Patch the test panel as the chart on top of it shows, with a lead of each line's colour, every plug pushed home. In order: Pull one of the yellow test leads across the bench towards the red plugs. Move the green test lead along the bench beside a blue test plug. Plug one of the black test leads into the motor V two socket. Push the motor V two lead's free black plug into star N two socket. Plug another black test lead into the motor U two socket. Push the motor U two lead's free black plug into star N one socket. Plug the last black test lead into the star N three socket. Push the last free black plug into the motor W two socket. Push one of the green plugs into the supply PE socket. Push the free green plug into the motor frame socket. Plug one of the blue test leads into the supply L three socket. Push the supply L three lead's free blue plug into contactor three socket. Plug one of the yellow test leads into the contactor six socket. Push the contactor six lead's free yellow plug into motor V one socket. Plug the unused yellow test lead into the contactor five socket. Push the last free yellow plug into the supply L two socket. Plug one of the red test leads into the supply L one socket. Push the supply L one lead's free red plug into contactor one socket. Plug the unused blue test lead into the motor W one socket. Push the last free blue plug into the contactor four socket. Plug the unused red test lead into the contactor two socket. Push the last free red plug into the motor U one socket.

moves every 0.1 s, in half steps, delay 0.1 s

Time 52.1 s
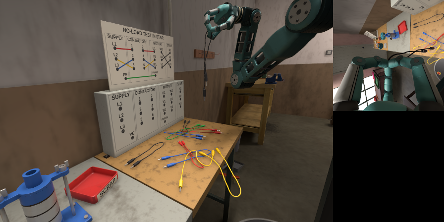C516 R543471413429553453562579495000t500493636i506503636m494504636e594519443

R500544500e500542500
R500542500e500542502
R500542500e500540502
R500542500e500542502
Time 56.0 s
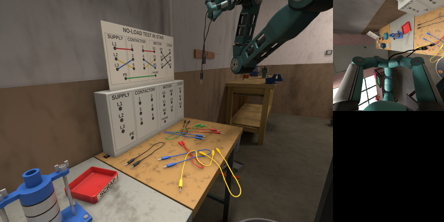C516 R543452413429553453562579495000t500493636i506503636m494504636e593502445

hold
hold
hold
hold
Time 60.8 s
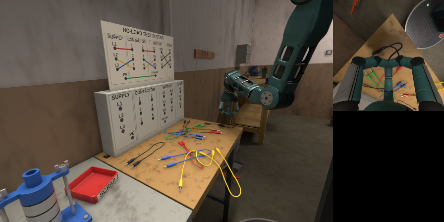C516 R593578472500600500469500405000t500493636i506503636m494504636e603533395

R540584459
R531572468
R521554479
R510530489
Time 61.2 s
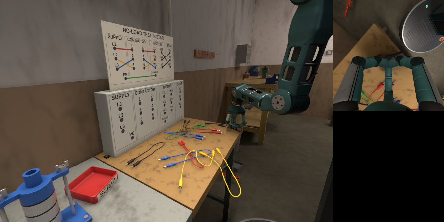C516 R600594464499600500469500405000t500493636i506503636m494504636e607535382

hold
hold
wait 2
R500502500t500507494i490494491m509495492
Rt500496498i501500496m499501496
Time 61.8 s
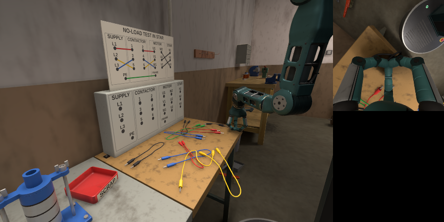C516 R601596463500600500469500405000t500493636i506503636m494504636e608535382

R500502500t500484501i514508500m487508500
Rt500479503i519511501m482510502
Rt500481502i518510502m483510503
Rt500491500i513507501m491505501
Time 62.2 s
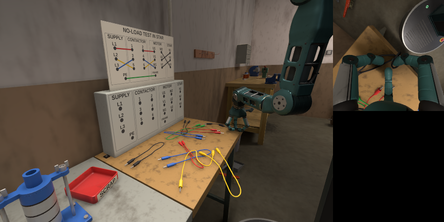C516 R601596463500600500469500405033t500474638i521512636m478512636e608535382

Ri508505501
R500496500t500498501i496497499m506496498
R500488500t500502500i487493495m512493495
R500478500t500507498i482490492m515491492
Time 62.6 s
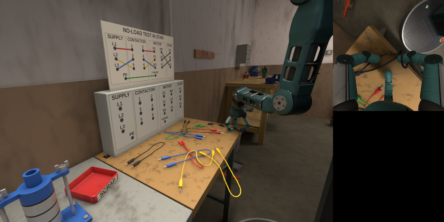C516 R601596463500600500469500405039t500470637i524514636m478513636e608535382

R500466500t500507495i488493495m510494495
R500454500t500499500i508505504m490506504
R500442500
R500438500m488507505
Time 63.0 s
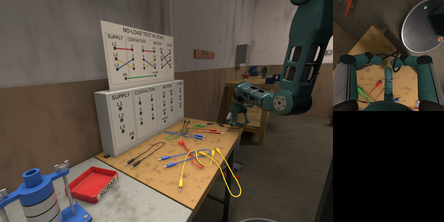C516 R601586463500600500469500405030t500474636i519511635m481511635e608535382

R500458500
R500484500
R500498500
hold
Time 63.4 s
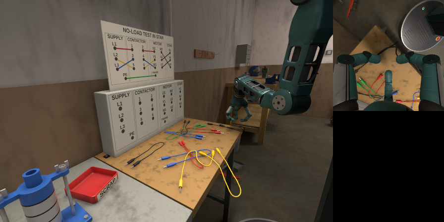C516 R601581463500600500469500405039t500472637i524514636m476514636e607535382

hold
R483488492500492500500t500504499i498499500m502499500
R460478484500484500500t500506499i496498500m504498500
R425478476500472500500t500505500
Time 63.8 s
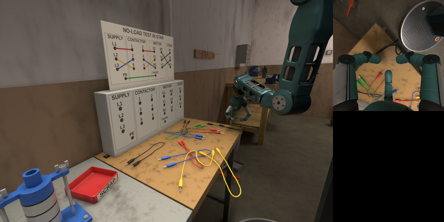C516 R597579462500600500474500403034t500475636i522513636m477513636e607535382

R397488474500466500500t500503500i496498500m504498500
R383496472498462500500t500502500i496498500m504498500
R380500475500464500500t500503500i496498500m504498500
R380504477500464502500t500499500i499500500m501500500
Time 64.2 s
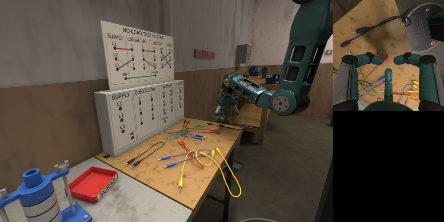C516 R578577457501600500496500400026t500478636i518511636m481511636e606535382

R378506477500464502500t500502499i496498498m504498498
R378508477500464502500t500501500i499499500m501499500
R378510477500466502500t500502499i497498498m503498498
R378512477498466502500t500505497i493496496m507496496
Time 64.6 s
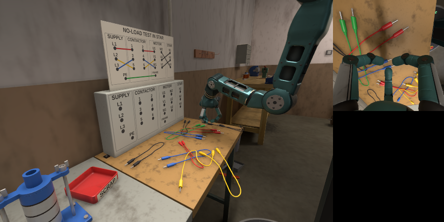C516 R550579452501600500524500403021t500480636i516509635m484509635e598534387

R380512479498466502500t500501500i499499500m501500500
R382516480500464502500i503501502m498501502
R382518478500464502500t500498502
R382524478500462502500
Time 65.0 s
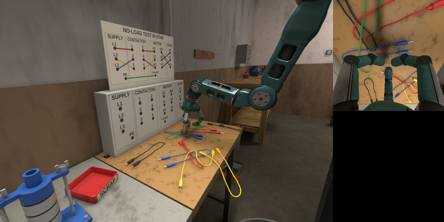C516 R528582448501600500545499411018t500482635i514508635m485508635e589532392

R388528481500464502500
R415534484500470502500
R445534490500478502500
R475524494
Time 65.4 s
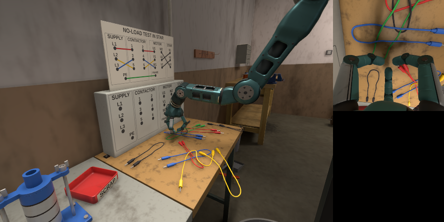C516 R507589444501600499566499425021t500481636i516509636m484509636e574525397

hold
hold
hold
hold
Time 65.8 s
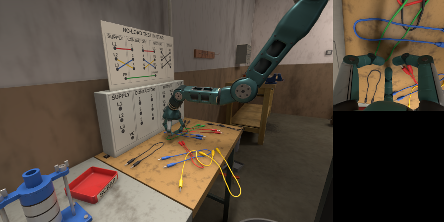C516 R506590443500600499567499426021t500481636i516509636m484509636e574525397

R504518499
R507534495
R507536495
R501526496
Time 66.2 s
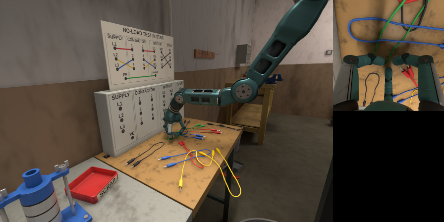C516 R507595443500600499567499425021t500481636i516509636m484509636e574525397

R498516500
R500510500t500503500i498499500m502499500
R500506502t500505500i496498500m504498500
R500504500t500505500
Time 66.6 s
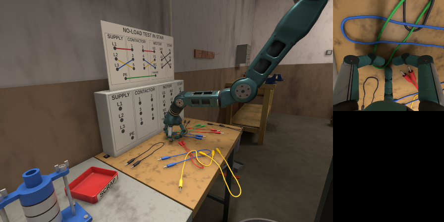C516 R507597443500600499567499425019t500483636i516509636m485509636e574525397

Rt500504500i496498500m504498500
Rt500504500i496498500m504498500
Rt500504500i496498500m504498500
Rt500504500i496498500m504498500
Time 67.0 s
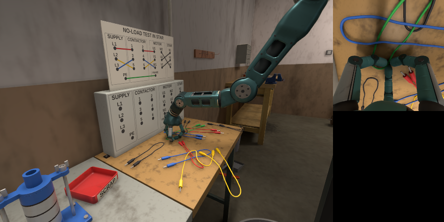C516 R507597443500600499567499425008t500488636i511506636m489506636e574525397

Rt500504500i496498500m504498500
Rt500505500i496497500m504497500
Rt500505500i495497500m505497500
Rt500501499i498499499m502499499
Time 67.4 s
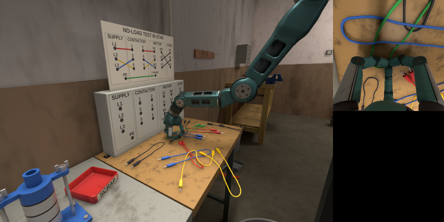C516 R507597443500600499567500425003t500491638i509505638m491505638e574525397

Rt500504497i495497496m506497496
Rt500506495i493496494m508496494
Rt500506496
hold
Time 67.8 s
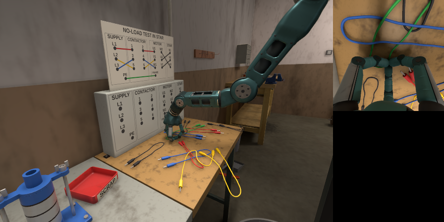C516 R506597443500600499567500425002t500492637i509505637m491505638e574525397

R502500500
R502496500
R500490500
R500484500
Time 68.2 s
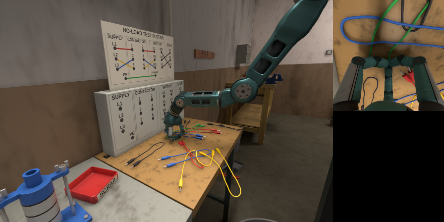C516 R507597443500600499567499425002t500492637i509505637m491505638e574525397

R500480500
R500478500
R500482500
hold
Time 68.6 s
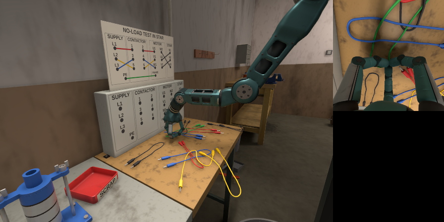C516 R507592443500600499567500425002t500492637i509505637m492505637e575526396

hold
R500496500
R502478502502502500500t500507495i490494493m510494493
R506458503504508503500t500510493i486492489m514492489
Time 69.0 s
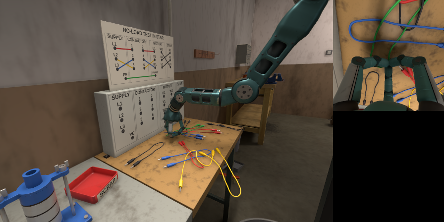C516 R507591443500600499567500425001t500492637i509505637m492505637e575526396

R510438503507522505500t500511492i485492488m515491488
R512426504513536508500
R514424504515544510500
R512428502517548510500
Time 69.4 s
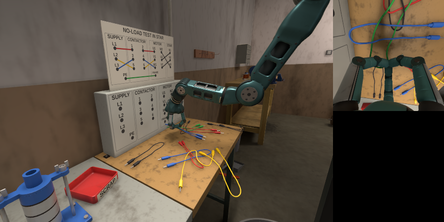C516 R509578444496600507552508415000t500493637i507504637m492505637e577527394

R512432500517550510500
R512434498517550510500
R514436498517550510500
R514434498517552508500
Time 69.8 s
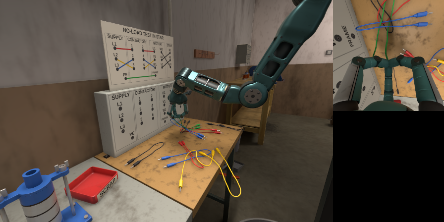C516 R511564444492598520518522404000t500493637i507504637m492504637e578528390

R514434498517552508500
R515432496517550510500
R517428496517546510500
R519428495515542508500
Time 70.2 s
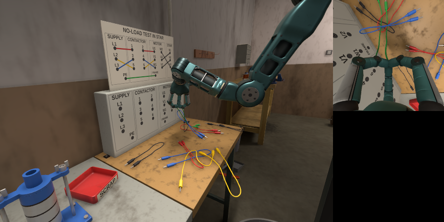C516 R515550444495594535481533408000t500493637i507504637m492504637e573527388

R517436496511534506500
R515452496506522503500
R508474499502510500500
R504492501
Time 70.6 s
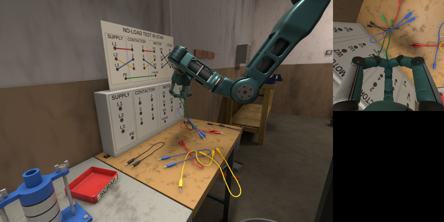C516 R518538443499591542461538416000t500493637i507504637m492504637e568524388

hold
R500500500
hold
hold
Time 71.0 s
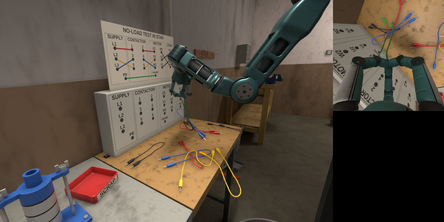C516 R518538443499591542461538416000t500493637i507504637m492504637e568524388

hold
hold
hold
hold
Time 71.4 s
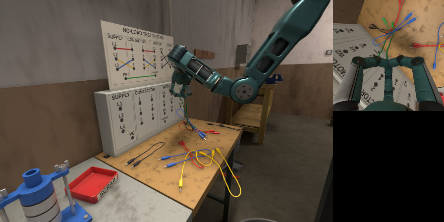C516 R518538443499591542461538416000t500493637i507504637m492504637e568524388

R506482503
R513464508
R520442513
R524430513
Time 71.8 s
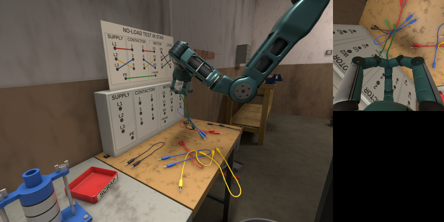C516 R520533444499591542461538416000t500493637i507504637m492504637e567523389

R526424514
R524422513
R522422513
R518422513
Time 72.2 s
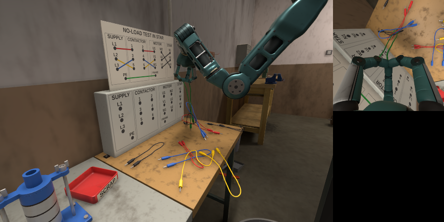C516 R525517447499591542461538416000t500493637i507504637m492504637e563520392

R517436510
R511454508
R506476503
hold
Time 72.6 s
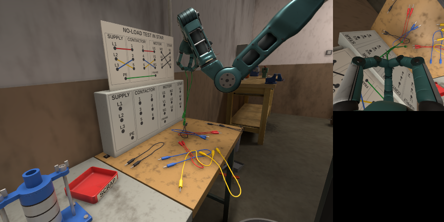C516 R528506449499591542461538416000t500493637i507504637m492504637e557515396

hold
hold
hold
hold
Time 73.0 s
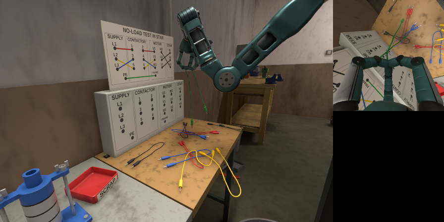C516 R528505449499591542461538416000t500493637i507504637m492504637e556514397

hold
hold
hold
hold
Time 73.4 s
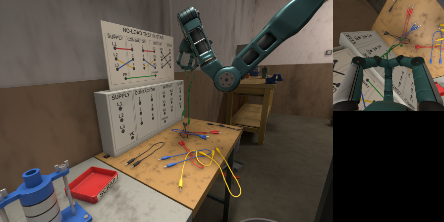C516 R528505449499591542461538416000t500493637i507504637m492504637e556514397

hold
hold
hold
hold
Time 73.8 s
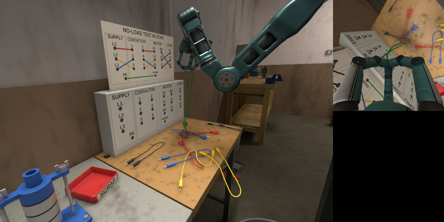C516 R528505449499591542461538416000t500493637i507504637m492504637e556514397

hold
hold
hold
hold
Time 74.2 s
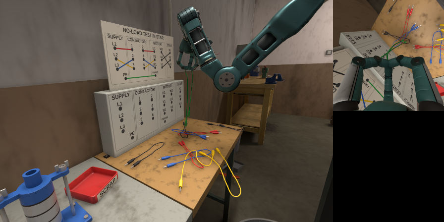C516 R528505449499591542461538416000t500493637i507504637m492504637e556514397

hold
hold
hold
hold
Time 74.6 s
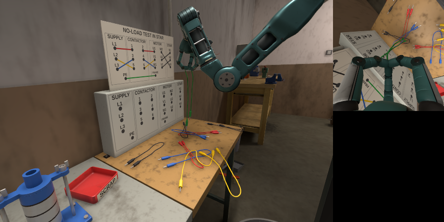C516 R528505449499591542461538416000t500493637i507504637m492504637e556514397

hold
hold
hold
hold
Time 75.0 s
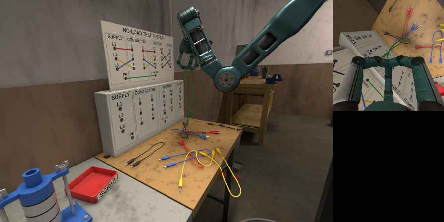C516 R528505449499591542461538416000t500493637i507504637m492504637e556514397

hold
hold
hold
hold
